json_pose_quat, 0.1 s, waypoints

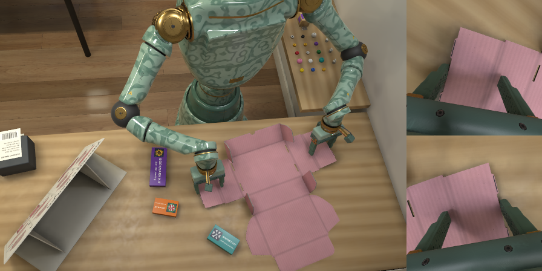R 510 -236 28, 29 4 -96, -4 -100 -6, 80. L 500 232 29, 29 -4 -96, 9 -99 7, 80. Base. Camera 815 -451 1243, -38 20 -91, 33 94 7
{"right": {"position": [0.510, -0.236, 0.028], "rotation": [0.025, -0.989, 0.024, -0.146], "gripper": 0.080}, "left": {"position": [0.500, 0.232, 0.029], "rotation": [0.027, 0.988, 0.049, 0.146], "gripper": 0.080}, "base": [0.000, 0.000, 0.000]}

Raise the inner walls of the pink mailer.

{"right": {"position": [0.509, -0.224, 0.067], "rotation": [0.028, -0.990, 0.007, -0.137], "gripper": 0.079}, "left": {"position": [0.499, 0.219, 0.068], "rotation": [0.028, 0.989, 0.030, 0.140], "gripper": 0.079}}
